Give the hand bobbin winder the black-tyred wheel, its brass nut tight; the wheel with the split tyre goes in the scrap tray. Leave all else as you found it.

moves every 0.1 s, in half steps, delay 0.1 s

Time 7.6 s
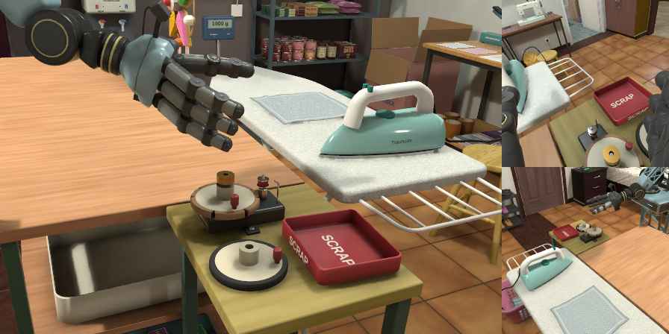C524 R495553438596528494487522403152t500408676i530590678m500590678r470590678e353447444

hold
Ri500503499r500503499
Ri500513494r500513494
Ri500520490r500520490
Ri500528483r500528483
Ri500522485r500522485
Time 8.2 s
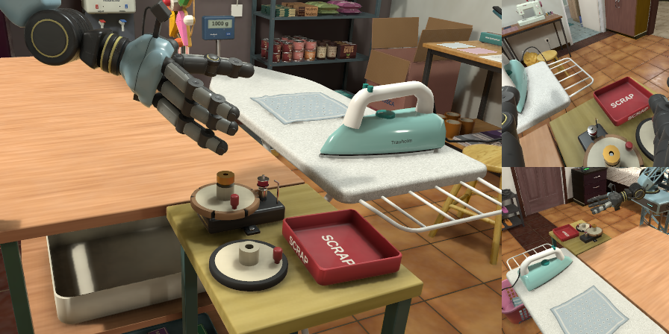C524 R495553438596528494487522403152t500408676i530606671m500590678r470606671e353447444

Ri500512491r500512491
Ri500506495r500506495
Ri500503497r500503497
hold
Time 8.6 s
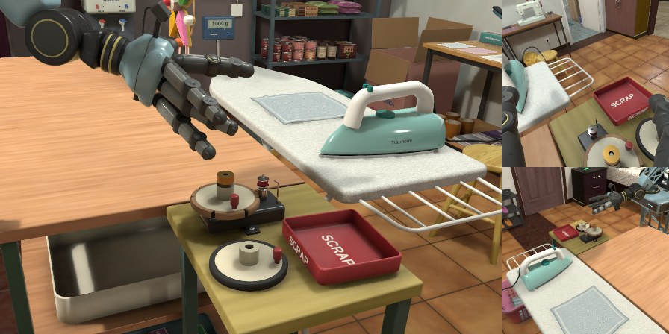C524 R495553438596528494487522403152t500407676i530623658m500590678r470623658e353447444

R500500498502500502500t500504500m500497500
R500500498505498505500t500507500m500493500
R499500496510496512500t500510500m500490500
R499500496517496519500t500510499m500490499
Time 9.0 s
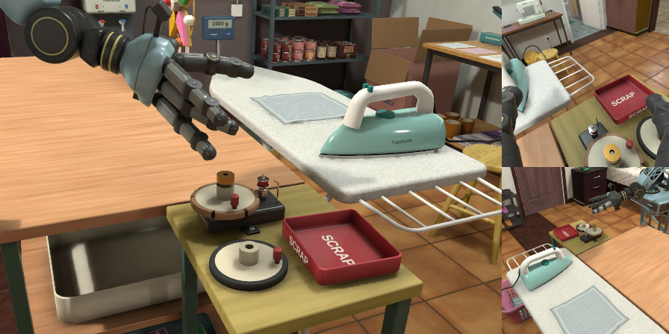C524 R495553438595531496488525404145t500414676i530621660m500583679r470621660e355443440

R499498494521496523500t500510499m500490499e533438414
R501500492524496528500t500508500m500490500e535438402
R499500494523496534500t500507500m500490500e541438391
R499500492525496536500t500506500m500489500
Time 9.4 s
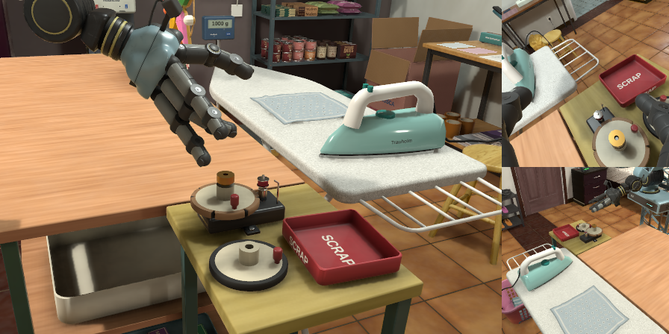C524 R495554437589546503485536408124t500424676i530621660m500572678r470621660e360434426

R499500492523498538500t500507500m500489500
R499502492520500539500t500507500m500489500
R499502496518502541500t500508499m500489500
R501500494516504541500t500508500m500488500
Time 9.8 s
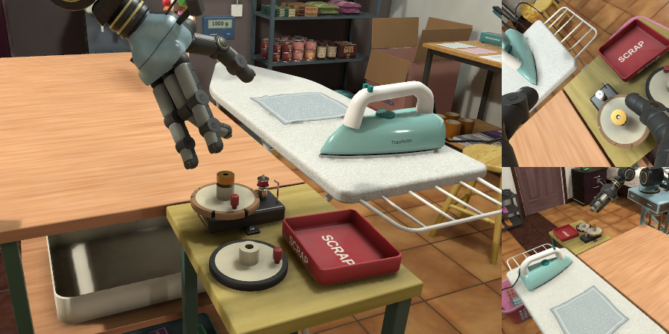C524 R494554436574566512474545414103t500431676i530621660m500558678r470621660e368424406

R501500494514504543500t500509500m500488500
R501502494510506542500t500509500m500488500e514506514
R501502494506508541500t500509500m500495500
R501504494504508541500t500509500m500495500
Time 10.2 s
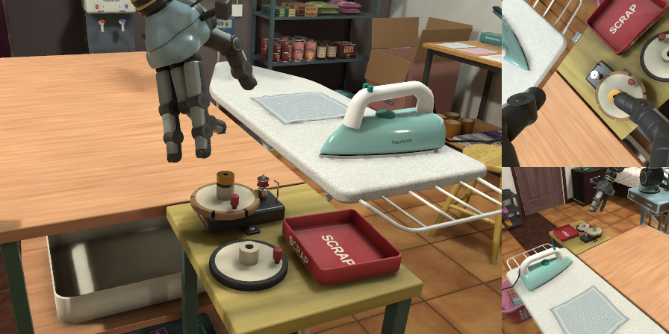C524 R494555435552583517458542420080t500441676i530621660m500544678r470621660e370423403

R501504496500510540500t500509500
R503504494496512542500t500510500
R503506496492512541500t500505500m500499500
R503506496490512539500t500506499i500502498m500488498r500502498
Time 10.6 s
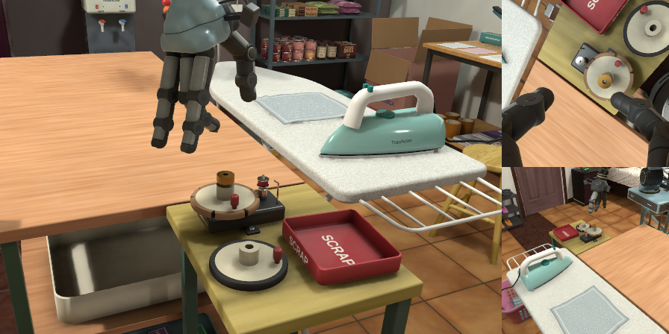C524 R493556434528595513442527424067t500451676i530621660m500541678r470621660e375428414

R503506494489512535500t500501500i500504497m500499500r500504497
R501506496488512528500t500504500m500502500
R500506498489510523500
R500504500489506517500t500503500
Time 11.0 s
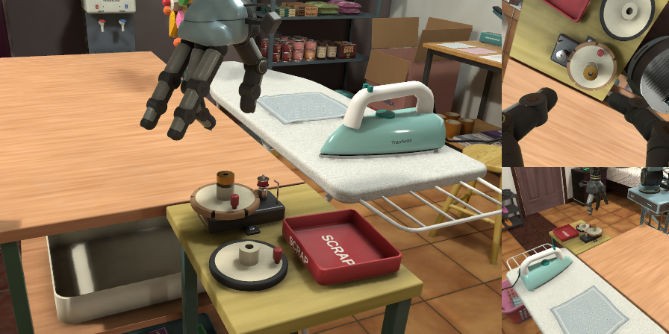C524 R493557433506600504431507428061t500454676i530624658m500539678r470624658e384437428

R502502500495504509500
R500502500497502504500
hold
R500500498
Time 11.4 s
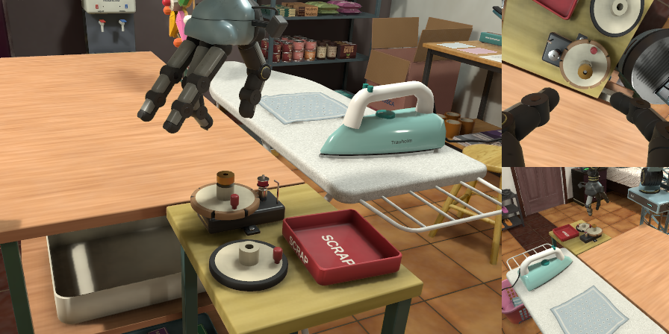C524 R493558433500600500429500430061t500456676i530625657m500541678r470625657e387441433

hold
R500500500500506500500t500503500m500497500
R500502500500518500500t500507500m500494500
R500506500500536500500t500510500m500491500
R500510500500560500500t500503500m500499500
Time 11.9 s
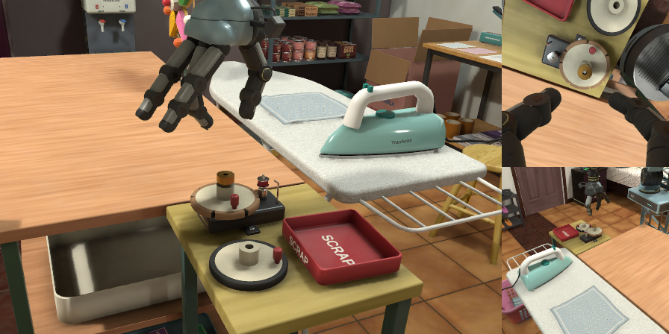C524 R493558433500600500423500436054t500460676i530625657m500537678r470625657e387441433

R500512500500580500500t500508498i500497502m500489498r500497502
R500514500500594500500t500501500i500501500m500500501r500501500e491550561
R500516500500600500500t500504500i500501499m500497501r500501499
R500516500500600500500t500506499i500501500m500492498r500501500
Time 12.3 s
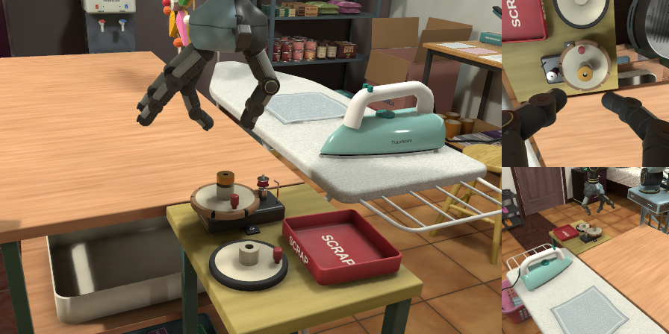C524 R493561433500600500400500499043t500465676i530624657m500532678r470624657e385451446

R502516500500600500500t500518495i500495504m500474491r500495504
R502516500500600500500t500501500i500500501m500499500r500500501
R500516500500598500500t500497502i500501499m500508503r500501499
R500514498500596500500
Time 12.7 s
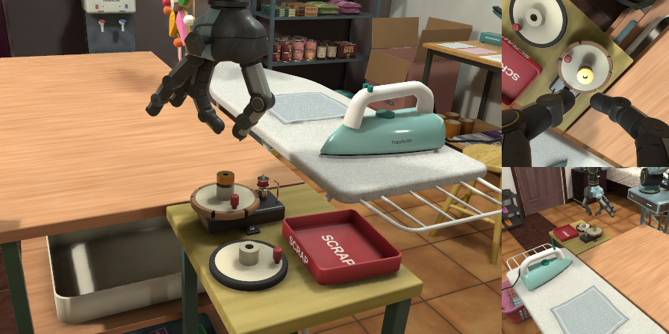C524 R493564433500600500418500558022t500474674i530622659m500519675r470622659e385460455

R500514498500596500500
R500516500500596502500t500499500
R500516500500594502500
R500516498498594500500
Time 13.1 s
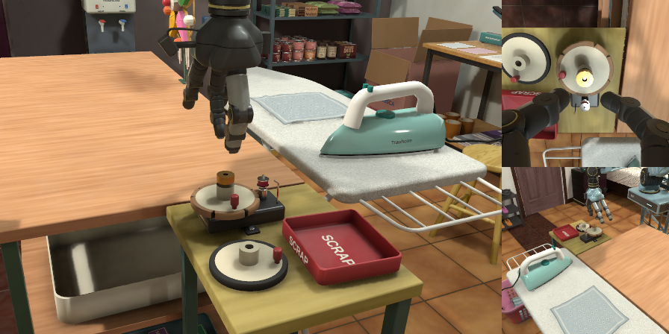C524 R493567433500600500482500598036t500469676i530624657m500529678r470624657e385475466

R500514498498592500500
R498514500500590500500
R500514498500590500500
R502514498500592500500
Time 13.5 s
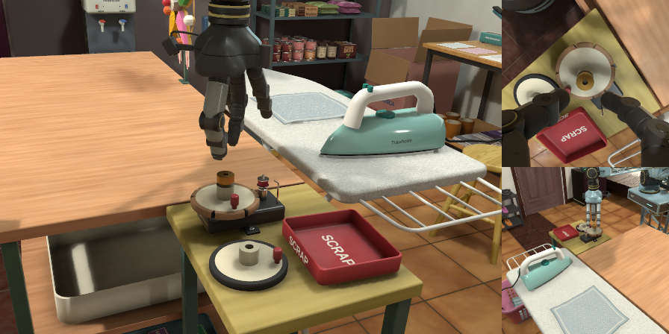C524 R493570433500600500546500589036t500469676i530624657m500529678r470624657e385486472

R500514500500592500500
R500514500500590500500
R500514500500588500500
R500514500500586500500
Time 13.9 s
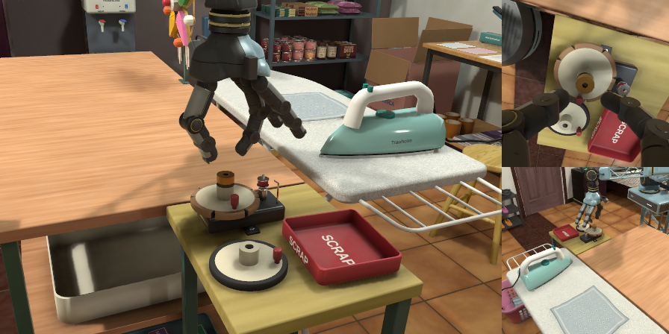C524 R493572433500600500587500550036t500469676i530624657m500529678r470624657e386494476

R500512500500580500500
R500508498500562500500
R500506500500540500500e503524509
R500504500500518500500
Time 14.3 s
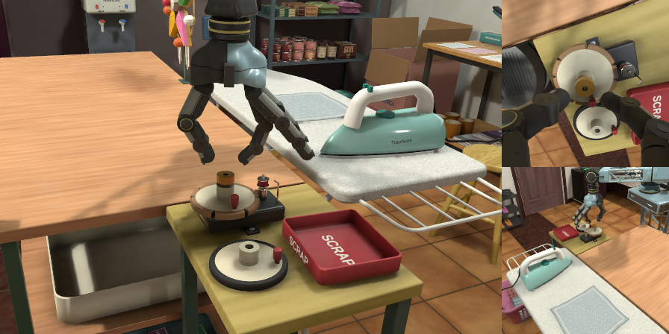C524 R494575433500600500600500501036t500469676i530624657m500529678r470624657e387501479

R500500500
hold
hold
R500510500500500500500
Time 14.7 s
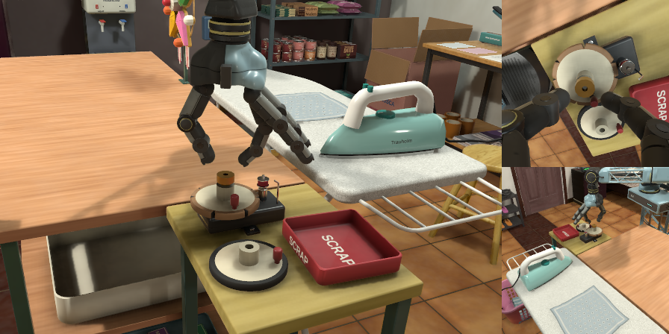C524 R494575433500600500600500497036t500469676i530624657m500529678r470624657e388503479

R500520500
R500530500
R500532500t500501500m500499500
R500528498t500505500m500495500
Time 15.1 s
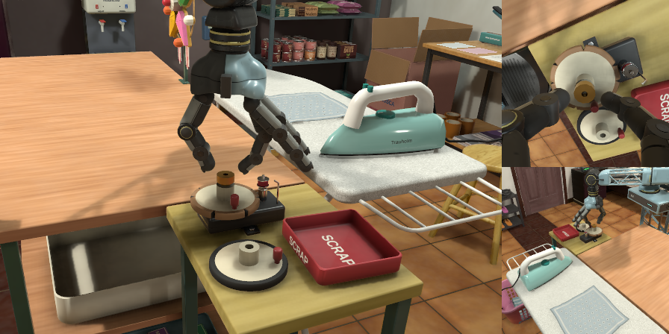C524 R494579433500600500600500497036t500469676i530624657m500529678r470624657e388505480

R500518498
R498510500t500505500m500495500
Rt500505500m500495500
R500500500t500499500m500495500
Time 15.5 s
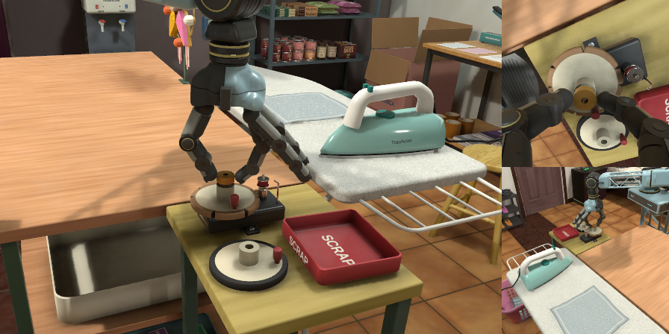C524 R493583433500600500600500497026t500474676i530624657m500523678r470624657e388507480

Rt500500501m500499500
Rt500511496i500497503m500484494r500497502
Rt500524491i500493506m500468485r500493506
Rt500531485m500457475r500492506
R500498498500498500500i500492506m500458476r500492506
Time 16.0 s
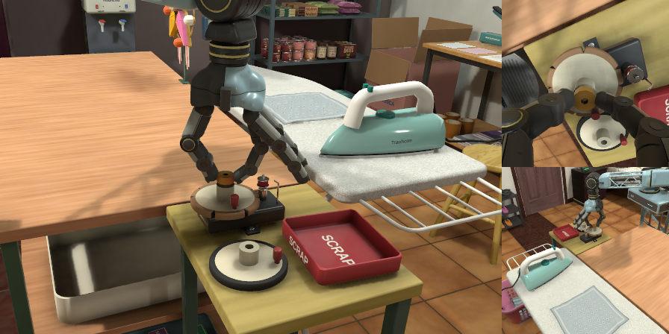C524 R493583433500600500600500497020t500476675i530619662m500520677r470619662e388507480

R500498498500492500500t500530486i500492506m500457476r500492506
R500498498500486500500i500492506r500492505
R500498500500478500500i500492505r500492505
R500498500500466500500i500492505r500492505
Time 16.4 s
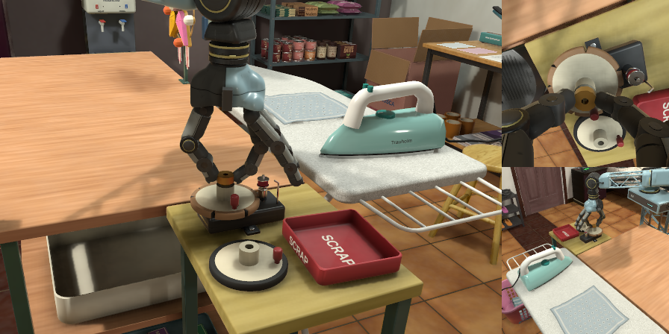C524 R493583433500600500600500506020t500477675i530610669m500520677r470609668e388506480

R500498498500450500500i500492505r500492505e499486496
R500498498502434500500i500492505r500492504
R502498498502422500500r500491504
R502498498500416500500
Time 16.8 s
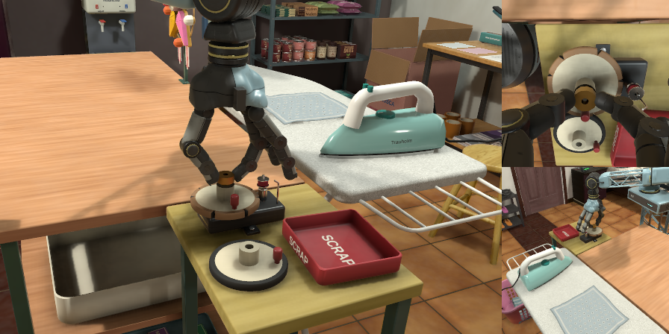C524 R493583433500600500591500541020t500477675i530601674m500520677r470600673e388503479

R502498500500412500500e500470490
R502498500500410500500
R502498498500410500500
R502498498500410500500
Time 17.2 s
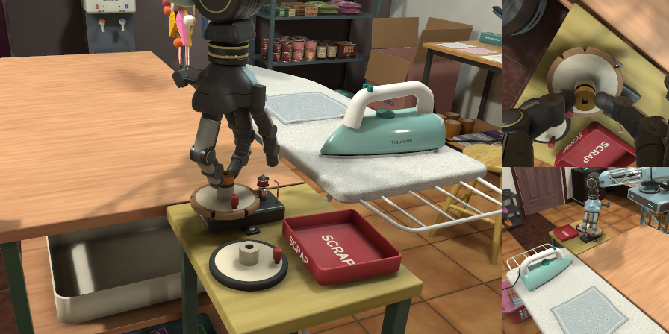C524 R493583433500600500543500590020t500477675i530599675m500520677r470596675e388494476

R502498498500408500500
R502498498500408500500
R502498500500410500500e501464482
R504498501500410500500
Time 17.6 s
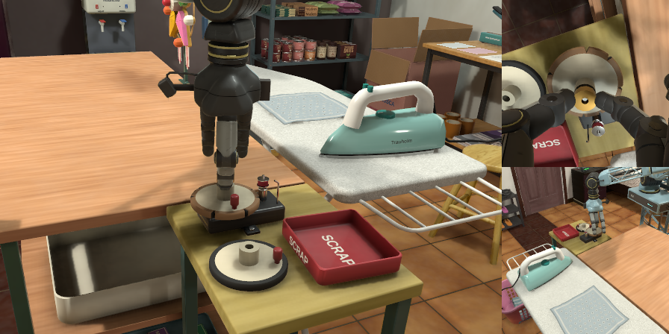C524 R493583433500600500487500599020t500477675i530599675m500520677r470596675e388487473

R504498501500408500500
R502498500500408498500
R502498500500408498500
R504498501500408500500
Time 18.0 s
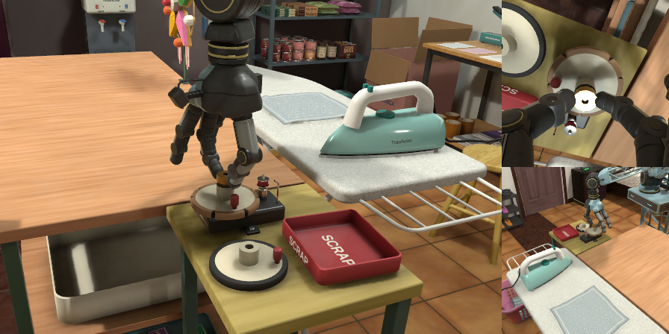C524 R493583433500600500424500565020t500477675i530599675m500520677r470596675e389476466

R504498501500406500500e508460471
R502498500500406500500
R502498502500406500500
R502498502500406500500
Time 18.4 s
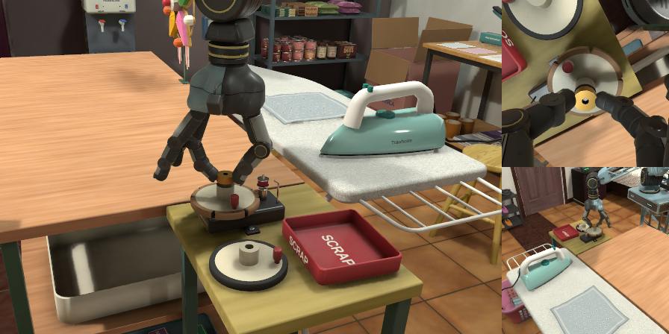C524 R493583432500600500401500512020t500477675i530599675m500521677r470596675e390470462

R502498502502404500500
R502498502502404500500
R502498500502404500500
R500498500500402498500
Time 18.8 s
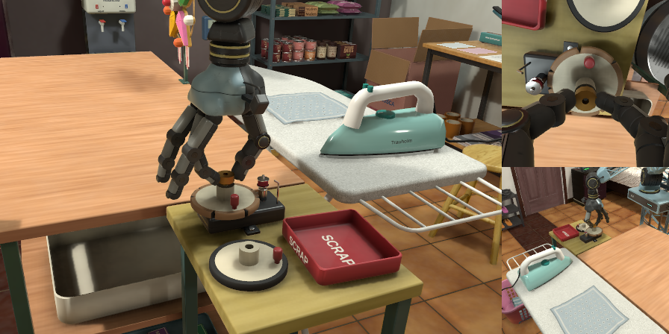C524 R493583433499600500415499447020t500477675i530599675m500521677r470596675e393460453

R500498502500402498500e510462457
R500498500500402500500
R500498500502400500500
R500498500502398500500
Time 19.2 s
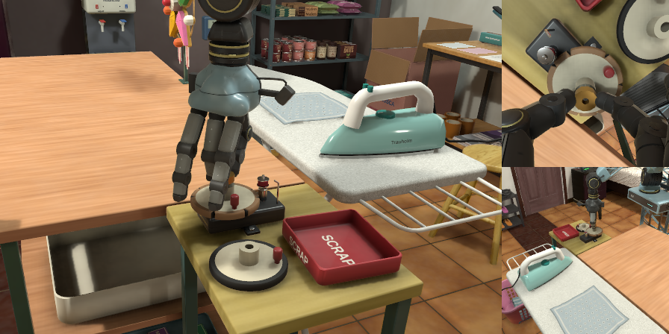C524 R493583433500600499470499405020t500477675i530599675m500521677r470596675e396453444

R500498500502398500500
R500498500500398500500
R500498500502398500500e517474454
R500498498502396500500
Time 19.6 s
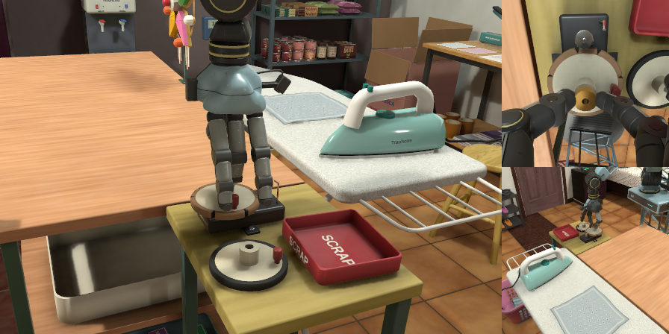C524 R493583433500600500549500413020t500477675i530599675m500521677r470596675e401444431

R500498498502396500500
R500498498500402500500
R500498498500412500500
R500498498500430500500t500515494m500476490
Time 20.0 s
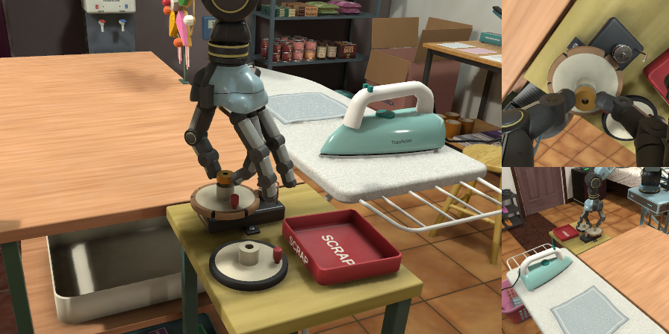C524 R493583433501600499594499465020t500477675i530599675m500521677r470596675e404440422

R502498498502452502500t500499500m500499500
R502498498502474502500m500501500
hold
Rt500501500m500501500
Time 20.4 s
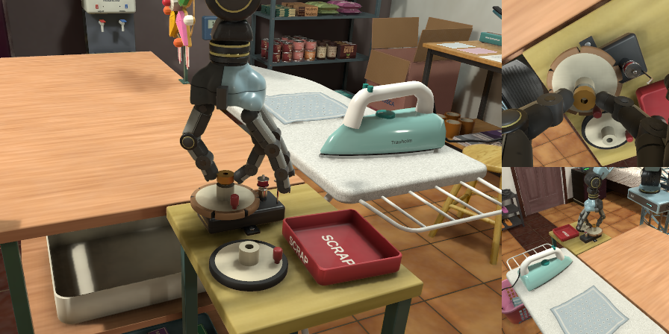C524 R494583433500600500599500488024t500474676i530599675m500522678r470596675e406439419

Rt500500499i500502499m500501500r500502499
Rt500496500i500503498m500505500r500504498
Rt500494500i500513492m500506500r500514493
Rt500494500i500514491r500521488
R498500500500504500500t500497500i500515490r500519488
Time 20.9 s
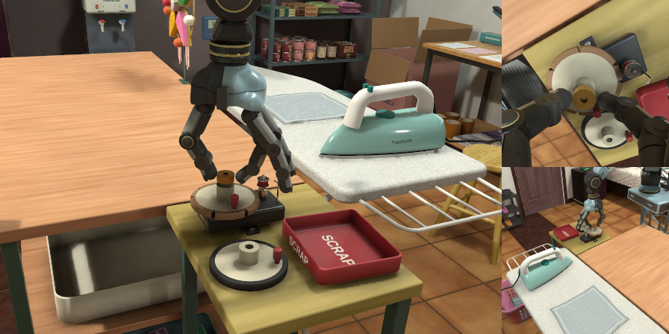C524 R494583433500600500599500488034t500470676i530607671m500527678r470604671e406439419

R498498500500522500500i500513490r500513491
R500498500498546500500t500501500i500510492r500509493
R500498500498572500500i500507494e483512536
R500498500500590500500
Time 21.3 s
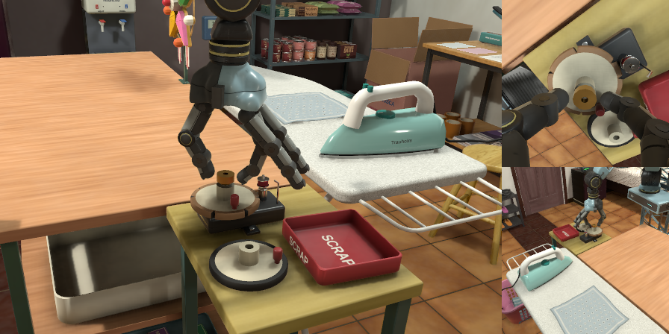C524 R494582433500600500596500472037t500468676i530621660m500529678r470622660e405439420

R498498500500600500500r500501499
R500498498500600500500r500501499
R500500500498600500500e476526553
R500500500498600500500
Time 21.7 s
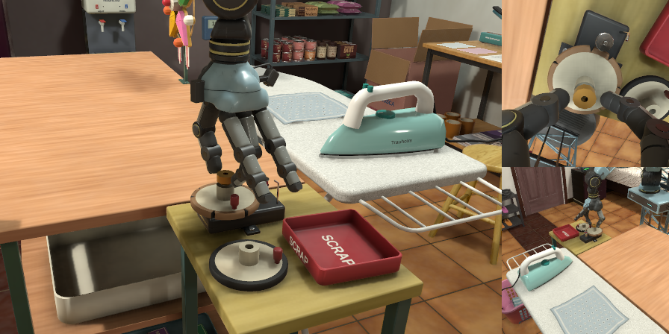C524 R493582433500600500550501413036t500469676i530624657m500529678r470624657e400444431

R500500502498600500500
R502500500500600500500
R500500500500600500500
R500502500498600500500
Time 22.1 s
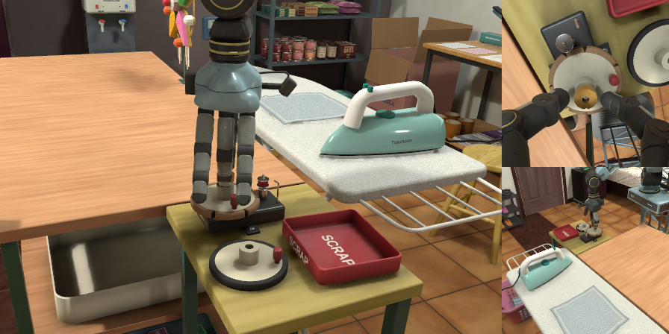C524 R494582433500600500480500402036t500469676i530624657m500529678r470625657e397450441

R500500500498600500500e480542556
R500500500500598500500
R500500500500596500500
R500500498498596500500
